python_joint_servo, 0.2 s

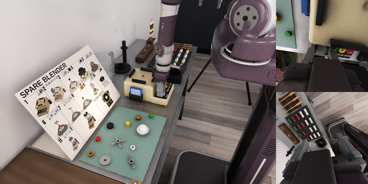R joints 63 7 19 115 0 40 42, 209 -476 370, 0 -1 -100, -97 25 0, 94. L joints -34 49 44 84 0 4 34, 336 4 66, 0 0 -100, 0 -100 0, 43. Torso joints 830. Base. Camera 156 784 632, 29 -76 -58, -93 -35 -1
right.servo_j([1.094, 0.120, 0.323, 1.999, 0.000, 0.692, 0.728])
right.gripper.move(0.094)
left.servo_j([-0.589, 0.847, 0.763, 1.458, -0.003, 0.077, 0.587])
left.gripper.move(0.043)
torso.move(0.830)
base.move(0.000, 0.000, 0.000)

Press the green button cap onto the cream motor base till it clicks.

right.servo_j([1.093, 0.119, 0.323, 2.000, 0.000, 0.691, 0.729])
left.servo_j([-0.559, 0.777, 0.769, 1.520, -0.014, 0.079, 0.499])
